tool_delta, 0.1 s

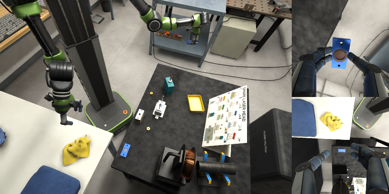R -307 646 322, 0 100 0, 21 0 98, 53, tips 0 -35 145, 12 34 147, -12 34 147. L 410 780 1093, 0 100 1, -9 -1 100, 34, tips 0 25 145, 12 -26 146, -12 -26 146. Base. Camera 1054, 3 83 56, 100 -4 0

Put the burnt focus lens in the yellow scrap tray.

R500500500t500500500i500500500m500500500 L500500500500500500485t500482494i500517495m500518495 B500500499
